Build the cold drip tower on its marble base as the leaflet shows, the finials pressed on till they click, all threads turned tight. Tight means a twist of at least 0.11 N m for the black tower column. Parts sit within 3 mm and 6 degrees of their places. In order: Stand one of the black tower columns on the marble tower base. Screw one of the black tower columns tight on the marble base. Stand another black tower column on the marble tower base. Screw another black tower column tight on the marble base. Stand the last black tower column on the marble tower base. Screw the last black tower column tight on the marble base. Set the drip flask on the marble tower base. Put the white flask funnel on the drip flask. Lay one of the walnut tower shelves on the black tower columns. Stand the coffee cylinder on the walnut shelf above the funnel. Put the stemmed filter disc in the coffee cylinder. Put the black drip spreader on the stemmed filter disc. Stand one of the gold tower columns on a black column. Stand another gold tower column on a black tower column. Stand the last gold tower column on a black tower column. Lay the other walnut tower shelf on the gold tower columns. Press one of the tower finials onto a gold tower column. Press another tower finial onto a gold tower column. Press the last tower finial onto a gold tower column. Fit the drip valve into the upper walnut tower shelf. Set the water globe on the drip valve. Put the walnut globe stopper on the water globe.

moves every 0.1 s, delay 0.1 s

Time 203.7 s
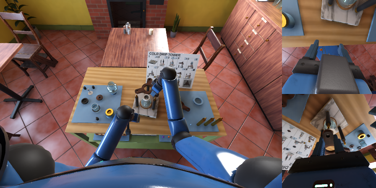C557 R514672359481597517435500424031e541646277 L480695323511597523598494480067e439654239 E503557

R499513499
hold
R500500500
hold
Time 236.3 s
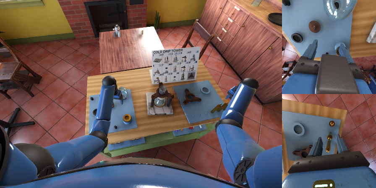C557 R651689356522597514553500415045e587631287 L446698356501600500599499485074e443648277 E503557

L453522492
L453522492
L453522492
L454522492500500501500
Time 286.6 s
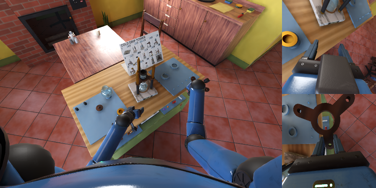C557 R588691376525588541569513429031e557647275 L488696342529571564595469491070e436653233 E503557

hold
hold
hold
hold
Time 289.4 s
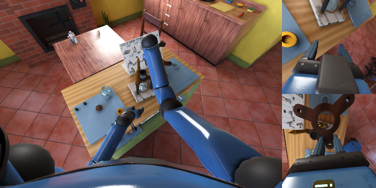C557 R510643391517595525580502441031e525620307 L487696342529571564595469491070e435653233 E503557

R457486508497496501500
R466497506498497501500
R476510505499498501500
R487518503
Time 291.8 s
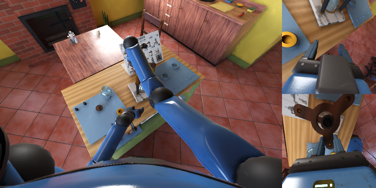C557 R488652394514597521583500445031e514608311 L488696342529571564595469491070e435653233 E503557

R500504500
R500504500
R500504499
R500505499
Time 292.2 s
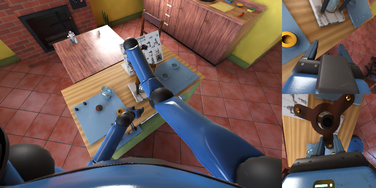C557 R488654394514597521583500445031e514609311 L487696342529571564595469491070e435653233 E503557

R500504500
R500503500
hold
hold
hold
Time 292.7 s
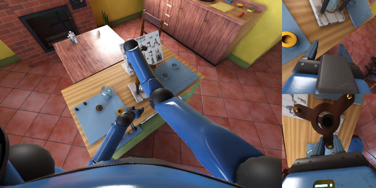C557 R488655395514597521584500445031e514609311 L487696342529571564595469491070e435653233 E503557

R500501500500501500514 L500500500500500500471
hold
R500501499
hold
hold
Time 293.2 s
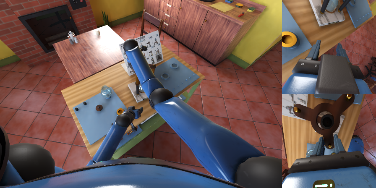C557 R488655394515597521583500444041e514609311 L488696342529571564595469491048e435653233 E503557

hold
R500492500 L493500501
R500480500 L482502502499501501500
R503474498 L469504503499501503500
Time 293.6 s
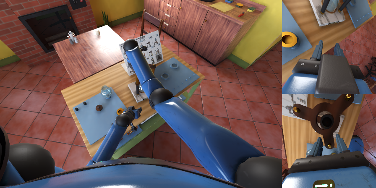C557 R488653394514597521583500444045e514609311 L485697342529571564595469491041e435653232 E503557

R508475494501500500500 L459506505499502504500
R516483488503500501500 L453507506499502504500
R527495481506500501500 L451507507499502504500
R536503476507500501500 L451507506498502504500
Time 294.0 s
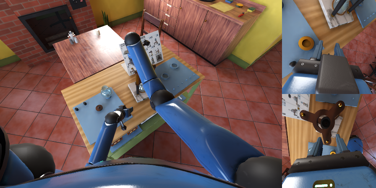C557 R492644392514596524583502444045e517613309 L469699344528574562596473489041e438653229 E503557

R539505472508500502500 L451506506498501505500
R540506471508500502500 L451507507498501505500
R541506471508500501500 L450507507498502505500
R537505474508500501500 L449507507498502505500
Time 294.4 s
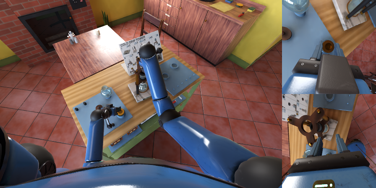C557 R508646380510593535583511446045e527632295 L447702347525577559597479486041e442653233 E503557

R531505478506500501500 L450508506498502505500
R522504485504500500500 L450508506498502505500
R510502494 L450507507498501504500
L449507507498501504500
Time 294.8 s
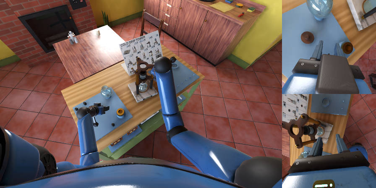C557 R522648371509589545583518447045e536643283 L425705349522580556597485483041e442654243 E503557

R499500500 L449507507498502505500
L450507507498502505500
L450507507498501505500
L450506506498501505500
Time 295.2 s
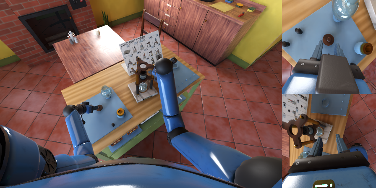C557 R523648370509589545583518447045e536643282 L399709352519583553598491480041e432653257 E503557

L450506506498502505500
L451507506498502504500
L452506506498502504500
L457505505498501504500
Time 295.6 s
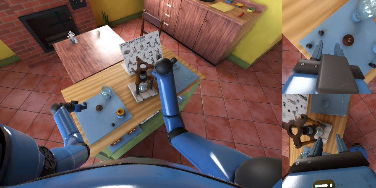C557 R523648370509589545583518447045e536643282 L380712355516585551597496477041e422650266 E503557

L466504504499501504500
L479502502
L492500500
hold
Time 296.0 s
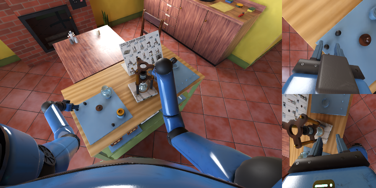C557 R523648370509589545583518447045e536643282 L365714356513586549597500476041e413645273 E503557

hold
hold
L500512500499500500500
L499523500
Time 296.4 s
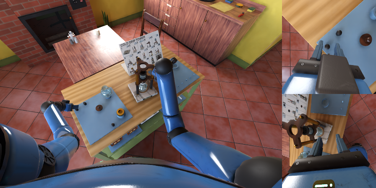C557 R523648370509589545583518447045e536643282 L364714356512586549597500476041e412645273 E503557

L499524500500500501500
L500519500
L500510500
hold
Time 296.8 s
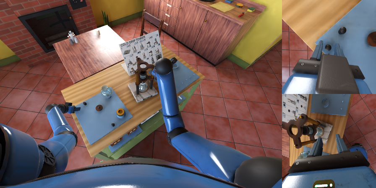C557 R523648370509589545583518447045e536643282 L364724356512587548597500475041e410642276 E503557

hold
L501500499
hold
hold
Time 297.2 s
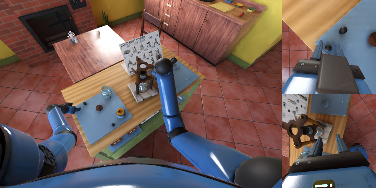C557 R523648370509589545583518447045e536643282 L364724356512587548597501476041e410643276 E503557

L500499500500500500460
hold
L500500500
hold
hold
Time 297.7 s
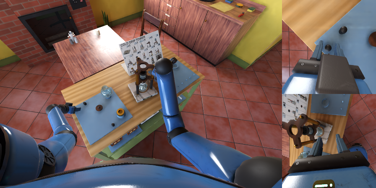C557 R523648370509589545583518447045e536643282 L364725356512587548597501476037e410643276 E503557

hold
hold
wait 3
L500487500
L501472500
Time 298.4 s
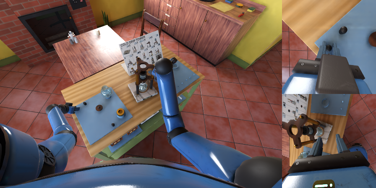C557 R523648370509589545583518447045e536643282 L364724356512587548597501476022e410643276 E503557

L504461501
L509455502500501500500
L517453505500503500500
L525456508500504499500
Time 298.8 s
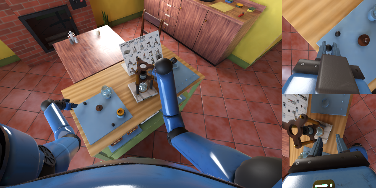C557 R523648370509589545583518447045e536643282 L366708357511587548597501475022e415646272 E503557

L533463511500505499500
L539468514500505499500
L543473514500506499500
L545477514500506500500
